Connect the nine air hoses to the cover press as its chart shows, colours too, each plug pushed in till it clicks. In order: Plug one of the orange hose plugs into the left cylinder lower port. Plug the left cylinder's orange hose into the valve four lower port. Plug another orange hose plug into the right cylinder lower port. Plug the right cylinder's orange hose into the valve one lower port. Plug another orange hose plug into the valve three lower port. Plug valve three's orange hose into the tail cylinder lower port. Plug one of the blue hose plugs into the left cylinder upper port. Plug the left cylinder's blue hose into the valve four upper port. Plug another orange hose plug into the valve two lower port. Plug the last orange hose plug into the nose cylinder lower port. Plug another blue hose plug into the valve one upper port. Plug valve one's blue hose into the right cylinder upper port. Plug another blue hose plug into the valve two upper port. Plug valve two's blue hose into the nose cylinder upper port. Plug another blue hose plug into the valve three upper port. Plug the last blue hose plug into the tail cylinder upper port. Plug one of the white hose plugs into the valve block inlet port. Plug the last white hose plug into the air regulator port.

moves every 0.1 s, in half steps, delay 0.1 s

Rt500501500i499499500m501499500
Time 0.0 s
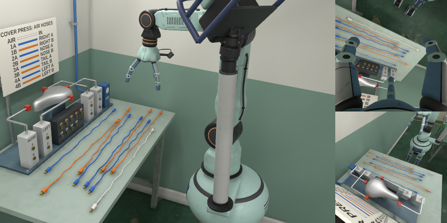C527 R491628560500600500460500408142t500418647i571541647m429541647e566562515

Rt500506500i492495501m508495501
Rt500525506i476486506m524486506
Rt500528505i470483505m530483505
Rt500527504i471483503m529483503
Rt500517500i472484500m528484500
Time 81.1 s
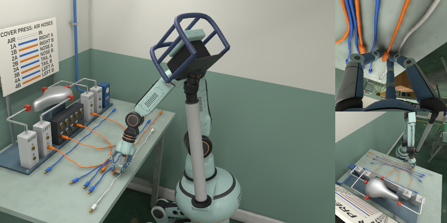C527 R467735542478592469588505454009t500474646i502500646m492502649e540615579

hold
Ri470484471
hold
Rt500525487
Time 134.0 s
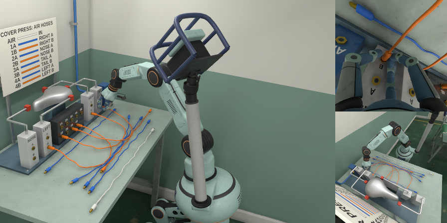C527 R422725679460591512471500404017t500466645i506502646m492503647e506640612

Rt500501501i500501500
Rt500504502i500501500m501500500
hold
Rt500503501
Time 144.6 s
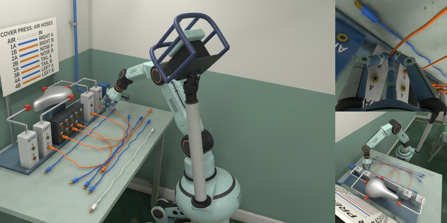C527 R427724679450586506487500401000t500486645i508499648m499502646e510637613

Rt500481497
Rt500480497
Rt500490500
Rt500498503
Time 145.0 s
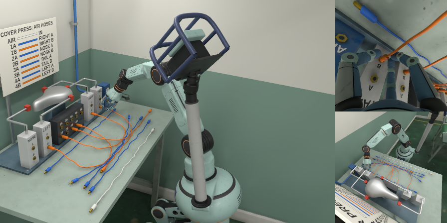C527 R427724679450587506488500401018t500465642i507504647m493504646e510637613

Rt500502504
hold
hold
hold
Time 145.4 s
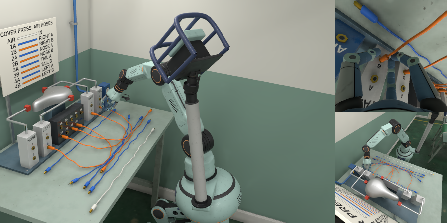C527 R427724679450587506488500401018t500466646i507504647m492504646e510637613

hold
R505492497
R510480491
R511468480
R510460465500498500500
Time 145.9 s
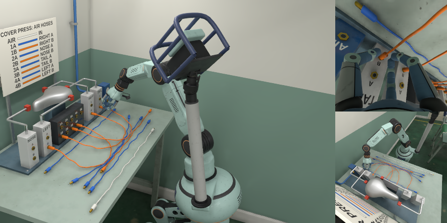C527 R428721677450586506488500401018t500466646i507504647m492504646e511636612

R502460439500486498500
R494466416501476496500
R485474404501472496500
R479482403501472496500
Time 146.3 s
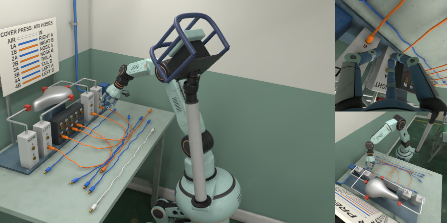C527 R428713662451587501499501400018t500466646i507504647m492504646e515630603

R475488405501472496500
R473490402500472498500
R473494402500472498500
R473496402501472496500
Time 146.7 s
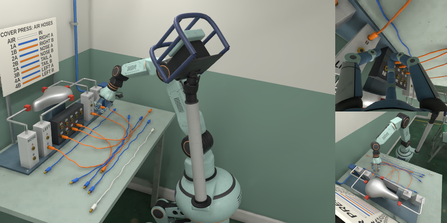C527 R423710641454588492520502402018t500466646i507504647m492504646e516626596

R471498402501472496500
R471500404500472498500
R469502404500474498500
R469504406500474498500
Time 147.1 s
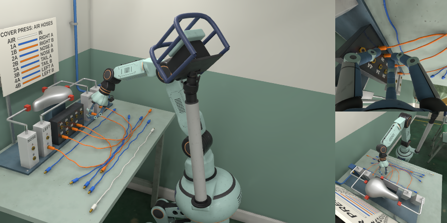C527 R417710619458590484540502409018t500466646i507504647m492504646e516625591

R469506404500472498500
R469508404502472498500
R469508404502472498500
R467508403500472498500
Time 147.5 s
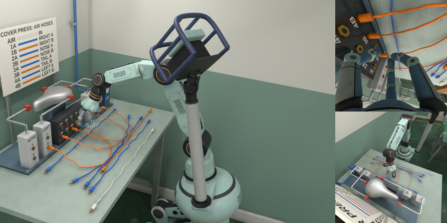C527 R411712597464591478558503419018t500466646i507504647m492504646e513626587

R469510406500472500500
R467512403502472500500
R469514404502472498500
R467516403502472498500
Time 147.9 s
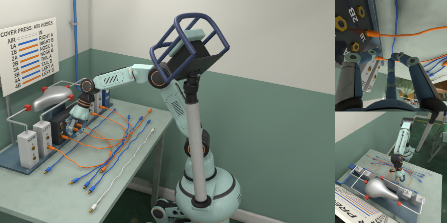C527 R404714575471591472574504433018t500466646i507504647m492504646e506629583

R469518408502474500500
R469520406502474500500
R469522406502472500500
R470526408502474500500
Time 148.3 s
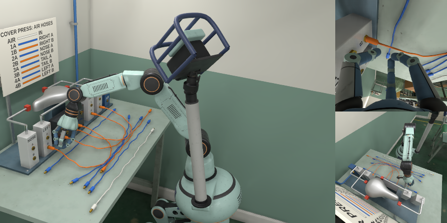C527 R398718554477592469587505450018t500466646i507504647m492504646e497635578

R476526423500480500500
R481522440500486500500
R488516462
R494510477
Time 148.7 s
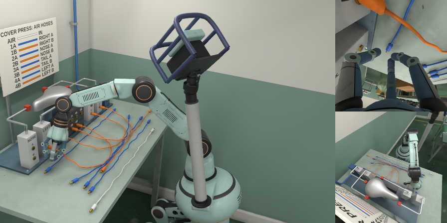C527 R393724539482593467593504463018t500466646i507504647m492504646e489643571

R498504489
hold
hold
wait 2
R502518498500500502500
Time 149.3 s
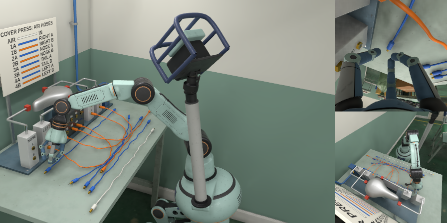C527 R393724536482593467593505463018t500466646i507504647m492504646e488644570

R505534497
R505544497
R502546498
R500536500
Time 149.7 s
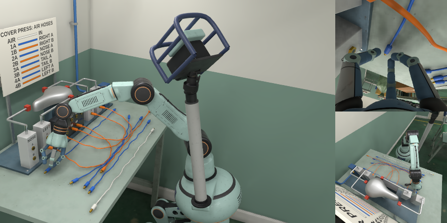C527 R394731536481592467593505463018t500466646i507504647m492504646e487645570

R500522500
R500512500
Ri502501502
Ri505503504
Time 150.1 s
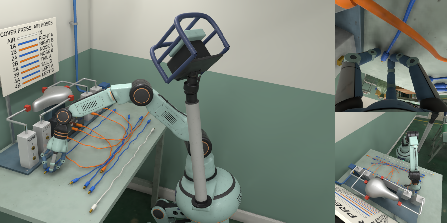C527 R394736536481592467593506463017t500466646i505503645m491504647e486646570

Ri508504506
Ri511506507
Ri514507508
R500508498i517508508
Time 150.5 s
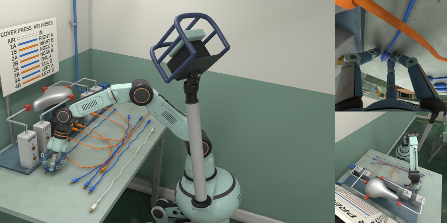C527 R394735536481592467593506463017t500466646i504503646m491505647e486646570

Ri519510507
Rt500504501i499499500m505497500
hold
Rt500504500m505497499
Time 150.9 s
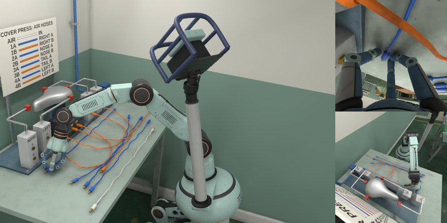C527 R394735536481592467593506463015t500467647i504502646m492504648e486646570

Rt500506500
Rt500506500
hold
Rt500505498i494498497m511495494
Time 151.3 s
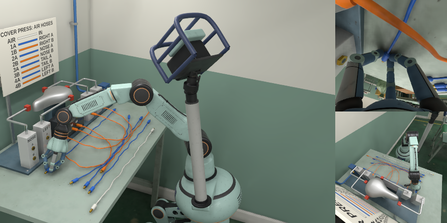C527 R394735536481592467593506463011t500473647i503501646m491503648e486646570

Rt500515493i482490486m524488483
Rt500524487i472484474m534482470
Rt500526486i470484471m536482467
Ri471484472
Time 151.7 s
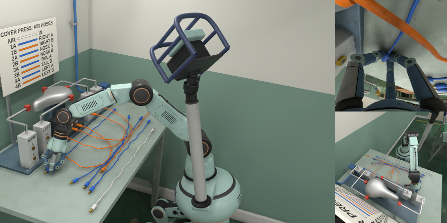C527 R394736536481592467593506463007t500476645i502500645m492501647e486646570

Ri471484473
Rt500524488
R500502500
R500492500
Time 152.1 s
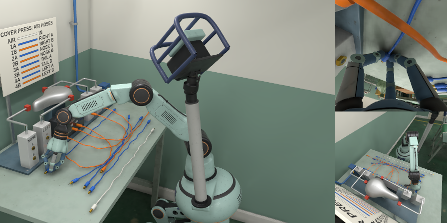C527 R394736536481592467593506463006t500476645i501500644m492501647e486646570

R500478500500502500500
R500470500500510500500t500519491i476487480m530486476
R500468502500520500500t500516493i479489483m528487479
R502466502500530498500
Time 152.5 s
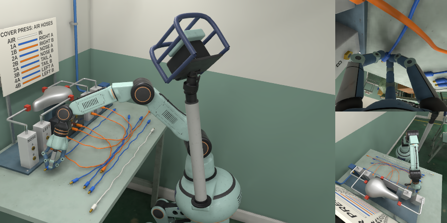C527 R394731536479592468590505458006t500476645i502500645m492501647e487645570

R504462503500534498500
R502458502500536498500t500518492i477488481m529486477
R501458504498536498500t500517493i479488483m528487479
R501458506498536500500
